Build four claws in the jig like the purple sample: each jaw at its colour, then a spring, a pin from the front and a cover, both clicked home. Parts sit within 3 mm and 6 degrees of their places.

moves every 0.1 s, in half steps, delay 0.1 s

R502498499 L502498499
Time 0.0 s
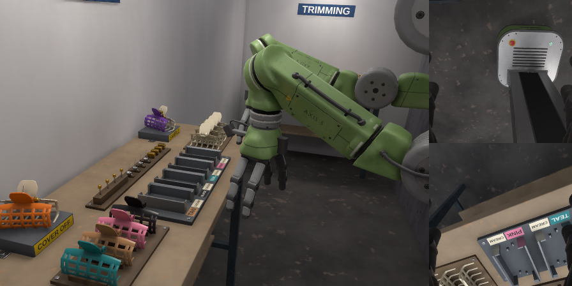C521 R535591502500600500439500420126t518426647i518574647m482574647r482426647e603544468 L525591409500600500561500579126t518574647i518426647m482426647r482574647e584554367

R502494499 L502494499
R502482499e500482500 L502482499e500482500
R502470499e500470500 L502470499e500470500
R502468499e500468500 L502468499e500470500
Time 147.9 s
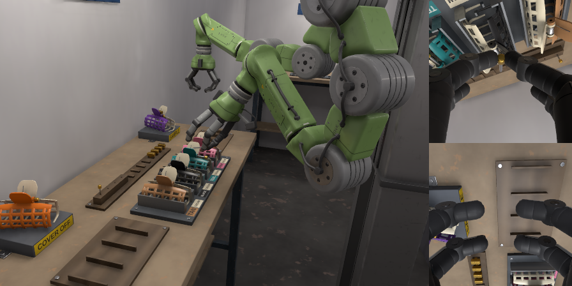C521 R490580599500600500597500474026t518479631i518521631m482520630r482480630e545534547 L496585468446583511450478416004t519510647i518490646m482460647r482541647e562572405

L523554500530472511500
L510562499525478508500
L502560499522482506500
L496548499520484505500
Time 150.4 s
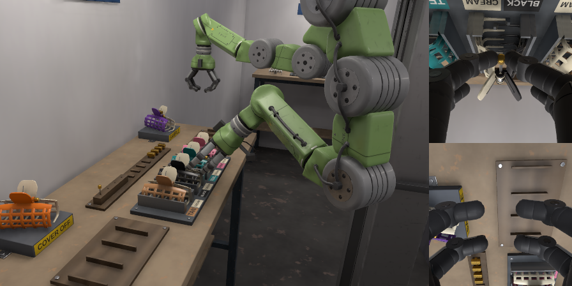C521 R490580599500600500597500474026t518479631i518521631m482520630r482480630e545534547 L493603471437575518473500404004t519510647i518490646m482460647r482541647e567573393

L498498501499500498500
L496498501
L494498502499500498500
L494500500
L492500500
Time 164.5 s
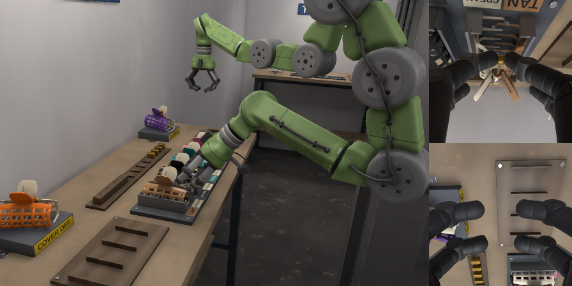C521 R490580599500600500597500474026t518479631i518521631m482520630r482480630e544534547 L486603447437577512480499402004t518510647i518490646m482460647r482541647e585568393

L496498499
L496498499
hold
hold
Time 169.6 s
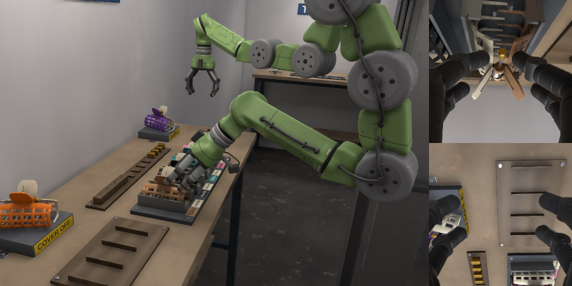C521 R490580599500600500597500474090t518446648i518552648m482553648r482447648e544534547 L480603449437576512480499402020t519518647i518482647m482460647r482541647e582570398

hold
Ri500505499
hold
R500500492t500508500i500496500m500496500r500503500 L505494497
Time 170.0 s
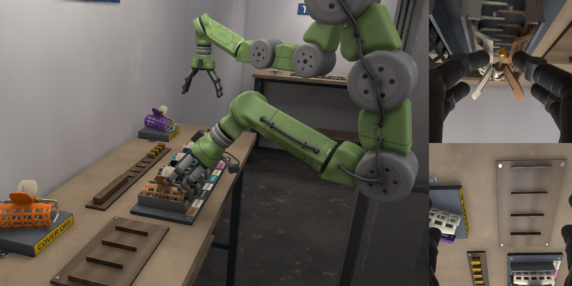C521 R490580599500600500597500474126t518426647i518574647m482573647r482427647e544534547 L480603449437576512480499402020t519518647i518482647m482460647r482541647e582570398

R497500472t500513500i500489500m500491500r500509500 L517482493
R495502450t500512500i500488500m500488500r500511500 L523466494
R490504424t500508499i500489499m500489499r500511499 L517454493499502498500e501492496
R487506406t500505500i500489500m500489500r500510500 L499444496499504498500
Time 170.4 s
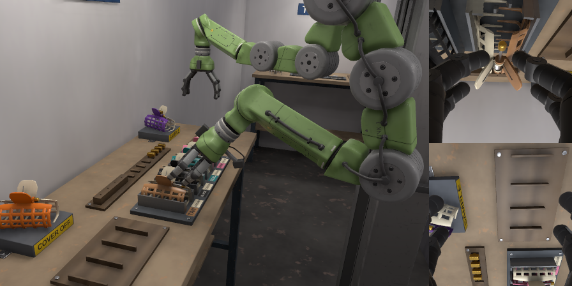C521 R489580592500600500596500474107t518439647i518562647m482563647r482437647e545535544 L483598448437576512480499402020t519518647i518482647m482460647r482541647e583569396

R485508398t500504500i500489500m500489500r500511500 L471436499501508496500
R482510395t500505500i500495500m500495500r500510500 L444436498500510492500
R480510396t500506500i500495500m500495500r500504500 L421452490500508484500
R485510396t500503500i500499500m500499500 L407472479502504475500
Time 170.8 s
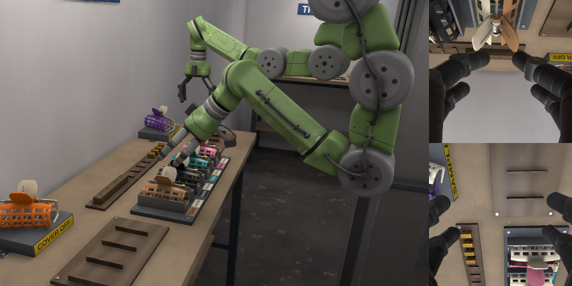C521 R485582570500600501597501474090t518446647i518552647m482552647r482449647e548540532 L475585447441579516474500403020t519518647i518482647m482460647r482541647e576571405

R489510395t500500501i500491500m500492500r500506500 L402486468503502472500
R496510393t500499500i500498500m500498500r500502500 L406492457503502474500
R509510394r500501500 L415494444504502478500
R522512395t500506500i500495500m500495500r500505500 L425494435504500482500
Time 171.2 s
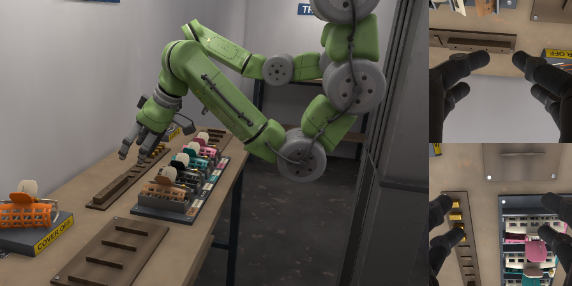C521 R483585548500600501597500474084t518447647i518547647m482548647r482452647e552543523 L455583440458589519473508404020t519518647i518482647m482460647r482541647e547572418

R535512398t500504500i500502500m500501500r500499500 L432496425505500486500
R543514404i500502500 L440498421506500490500
R545518411 L448498423504500493500
R541524427 L457498431502500493500
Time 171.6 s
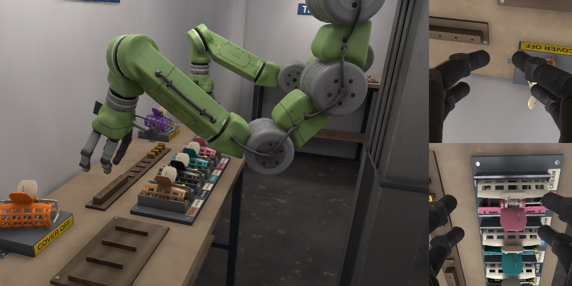C521 R490588526499600501597501474081t518451647i518548647m482548647r482452647e562548515 L440583424468592523474515405020t519518647i518482647m482460647r482541647e528566415

R531530454 L468498449501500496500
R519532478 L479498466501500498500
R509520494 L490498484
hold
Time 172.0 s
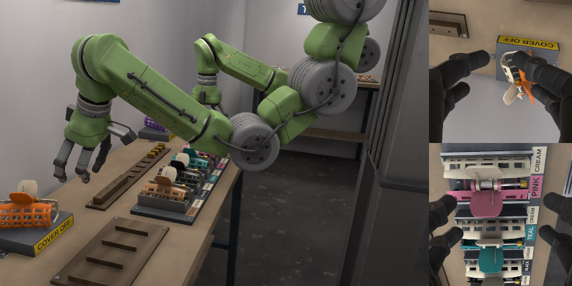C521 R495594517500600500597500474082t518451647i518549647m482549647r482451647e569552512 L434583414471592525474518405020t519518647i518482647m482460647r482541647e519562410

hold
L505498503
hold
Re504490501 Le504486501
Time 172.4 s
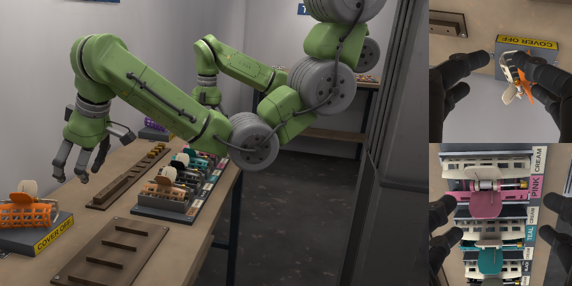C521 R495594517500600500597500474082t518451647i518549647m482549647r482451647e569553512 L434583414471592525474517405020t519518647i518482647m482460647r482541647e518562410

R503500503 L503498503
hold
R505500503
L502500501
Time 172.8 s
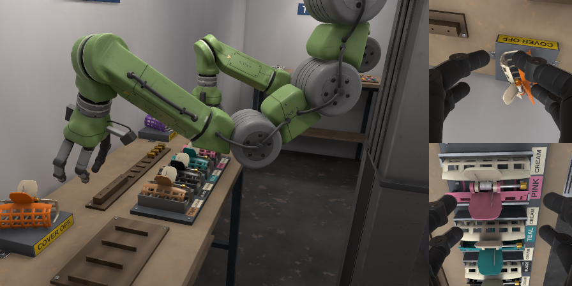C521 R495594518500600500597500474082t518451647i518549647m482549647r482451647e570552512 L434583415471592525474517405020t519518647i518482647m482460647r482541647e519561410

hold
Le492510500
R500512500
R498530501
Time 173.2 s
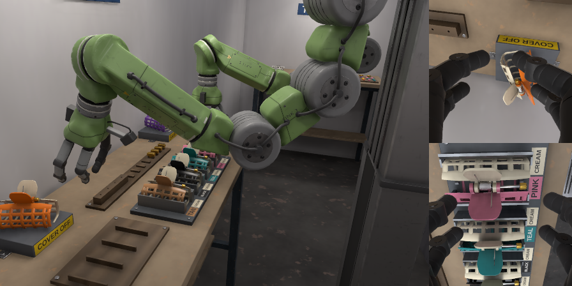C521 R495595518500600500597500474082t518451647i518549647m482549647r482451647e570553512 L434583415471592525474517405020t519518647i518482647m482460647r482541647e519561410

R496538501
R498538501
R500536500
R500532500
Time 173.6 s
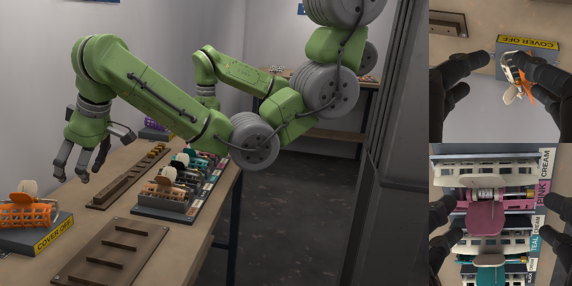C521 R494602518500600500597500474082t518451647i518549647m482549647r482451647e569557512 L434583415471592525474517405020t519518647i518482647m482460647r482541647e519562410

R502522499
hold
R502500501
hold
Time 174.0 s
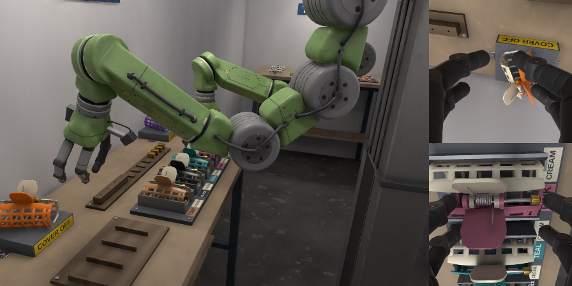C521 R494606518500600500597500474082t518451647i518549647m482549647r482451647e570559512 L434583415471592525474517405020t519518647i518482647m482460647r482541647e519562410

Rt500501500i500499500m500499500r500501500
Rt500507500i500494500m500494500r500506500
Rt500512500i500488500m500488500r500511500
Ri500488500m500488500r500511500
Rt500508500i500501500m500488500r500512500
Rt500498500m500488500r500512500
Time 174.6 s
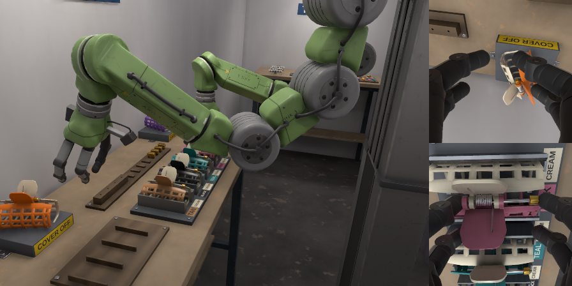C521 R494606518500600500597500474067t518459647i518543647m482539647r482460647e570559512 L434583415471592525474517405020t519518647i518482647m482460647r482541647e519562410

Rt500501499i500497499m500496499r500505499
Rt500514497i500473496m500481495r500519495
Rt500536489i500449483m500459481r500541481
Rt500550477i500434464m500445463r500555463
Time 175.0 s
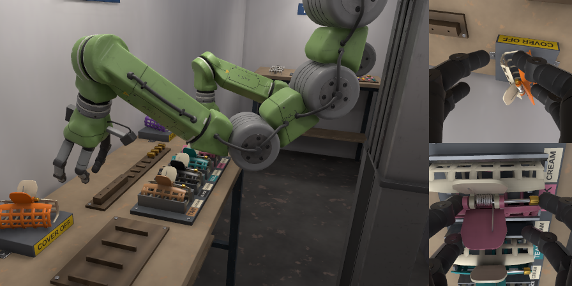C521 R494606518500600500597500474065t518460647i518542646m482528646r482472646e570559512 L434583415471592525474517405020t519518647i518482647m482460647r482541647e519562410

Rt500550475i500441464m500458469r500542469
Rt500550474i500450467m500466476r500534476
Rt500544480i500455475m500472483r500528483
Rt500538486i500462482m500478489r500522489
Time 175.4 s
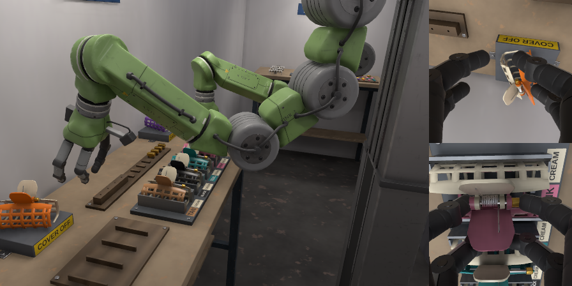C521 R493606518499600500597501474040t519468645i518524644m482504637r482495637e570559512 L433583415471592525474517405020t519518647i518482647m482460647r482541647e519562410

R506502498t499532490i500469488m500484493r500516493
R504504499t499528492i500472490m500488494r500512494
R502504499t499525494i500475492m500491496r500509496
R502502499t500520495i500480494m500496498r500504498
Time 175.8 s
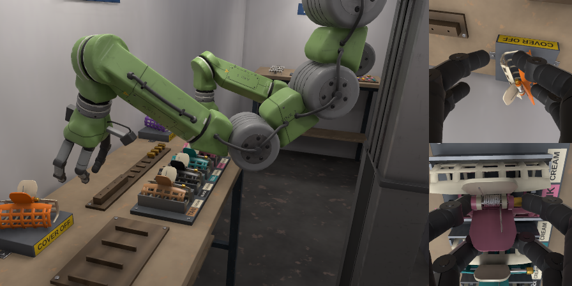C521 R493606518499600500597501474040t518470645i518526645m482505640r482494640e569559512 L434583415471592525474517405020t519518647i518482647m482460647r482541647e519562410

R500502500t500516497i500485496m500501501r500499501
R498502501t500512497i500490497m500505502r500495502
R496500501t500509498i500494499m500509503r500492503
R496500501t500506499i500496500m500510504r500490504
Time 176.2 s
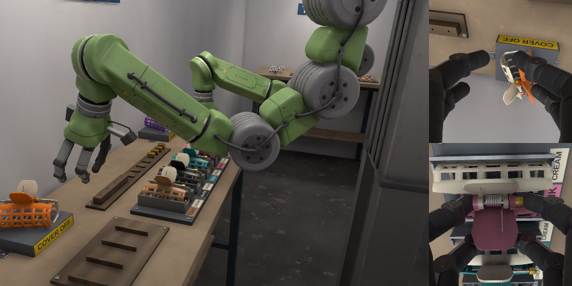C521 R492606518500600500597500474042t518470646i518528646m482507641r482492641e568559512 L434583415471592525474517405020t519518647i518482647m482460647r482541647e519562410

R497500503t500505499i500497500m500509503r500491503
Rt500506499i500495499m500505501r500495501
Ri500493499m500501500r500499500
Rt500507498i500489498m500497499r500503499
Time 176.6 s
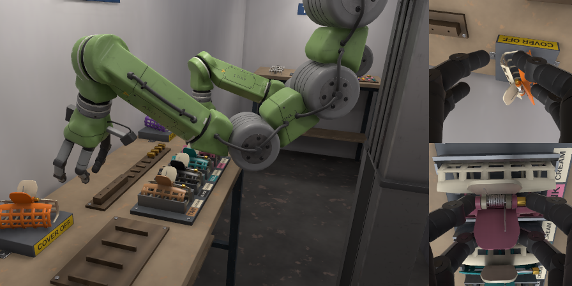C521 R492606518500600500597500474043t518471646i518531646m482517645r482482645e567559513 L434583415471592525474517405020t519518647i518482647m482460647r482541647e519562410

Rt500510498i500485497m500493498r500507498
Ri500486497
Ri500486497
Rt500508498i500489498m500501501r500499501
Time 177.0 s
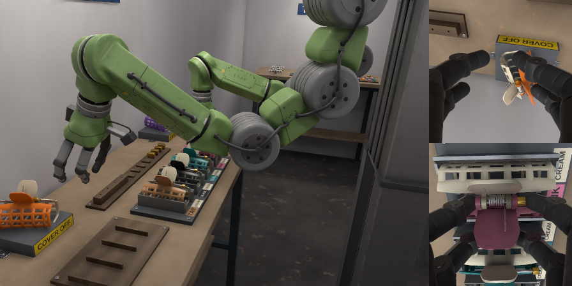C521 R492606518500600500597500474042t518472647i518530646m482512643r482488643e567559513 L434583415471592525474517405020t519518647i518482647m482460647r482541647e519562410

Rt500506499i500492499m500505502r500495502
Rt500505499i500493499
Rt500502500i500497500m500501500r500499500
Rt500500499i500499500m500497499r500503499
R500500500t500499500i500501500m500497499r500503499
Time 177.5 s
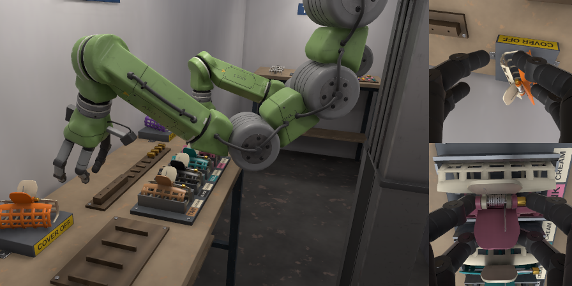C521 R491606518500600500597500474044t518471647i518531647m482515644r482484645e567559513 L434583415471592525474517405020t519518647i518482647m482460647r482541647e519562410

Rt500499500i500501500m500499499r500501499
Rt500498500i500502499m500502499r500498499
Rt500496500i500503500m500504500r500496500
Rt500491500i500510500m500518502r500482502
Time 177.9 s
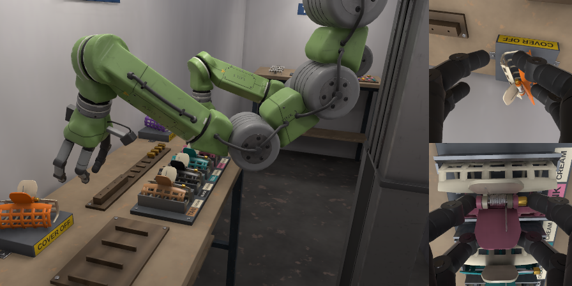C521 R491606518500600500597500474048t518469647i518533646m482514643r482486643e567559513 L434583415471592525474517405020t519518647i518482647m482460647r482541647e519562410

Rt500487500i500514500m500526503r500475503
Rt500484500i500517500m500529503r500472503
Rt500488500m500521501r500480501
Rt500495500i500505500m500512500r500488500
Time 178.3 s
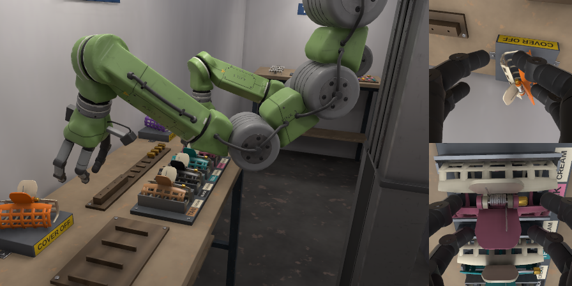C521 R491606518500600500597500474079t518454647i518549647m482540647r482460647e567559513 L434583415471592525474517405020t519518647i518482647m482460647r482541647e519562410

Ri500499500
hold
Ri500498500
Rm500501500
R502498501
R502482501
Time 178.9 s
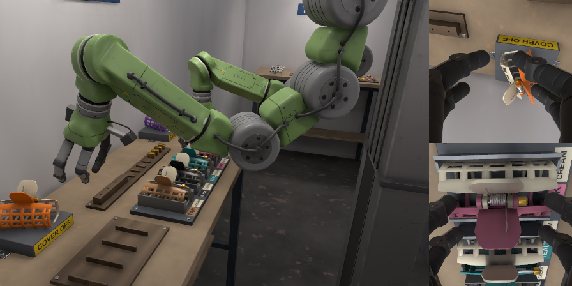C521 R491606518500600500597500474082t518451647i518550647m482548646r482452647e567559513 L434583415471592525474517405020t519518647i518482647m482460647r482541647e519562410

R502458501
R502442499
R503436495
R500448471
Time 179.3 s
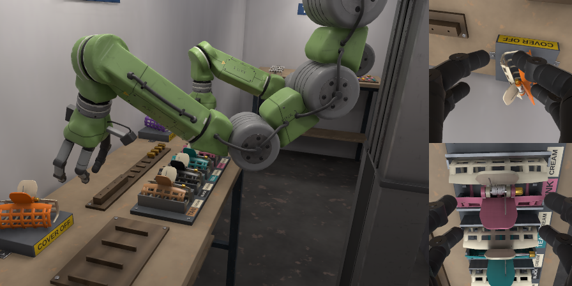C521 R491597518500600500597500474082t518451647i518550647m482549646r482452646e566556513 L434583415471592525474517405020t519518647i518482647m482460647r482541647e519562410

R498470436e489476489 Le498502501
R493488411e486486485
R493496403e483496482
R495506419
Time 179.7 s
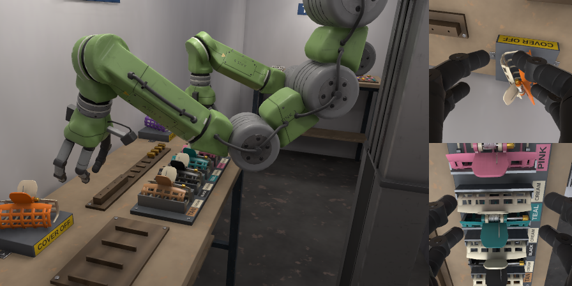C521 R490592504500600501597500474082t518451647i518550647m482549646r482452646e564551511 L434583415471592525474517405020t519518647i518482647m482460647r482541647e519562410

R498514445
R500514471
hold
hold
